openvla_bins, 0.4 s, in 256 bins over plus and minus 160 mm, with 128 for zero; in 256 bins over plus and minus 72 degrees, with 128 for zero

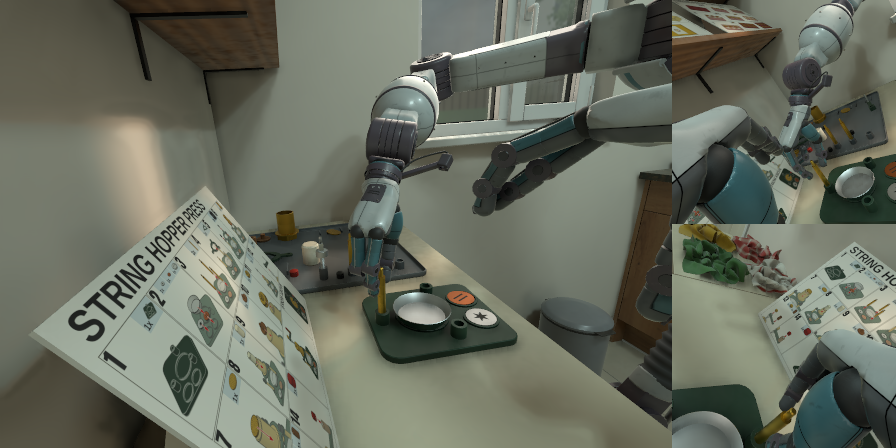R 73 94 511, 6 96 26, -53 25 -81, 15, tips 21 33 153, 23 82 155, 9 54 92. L 205 15 268, -20 76 61, 57 60 -56, 119, tips 21 14 152, 30 -130 154, 6 -130 154. Base. Camera 344, -7 -95 -30

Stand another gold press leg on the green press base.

126 95 122 129 131 128 31 128 128 128 128 128 128 128 128 128 128 128 128 128 128 128 255 128 128 128 128 128 128 128 128 128 128 128 128
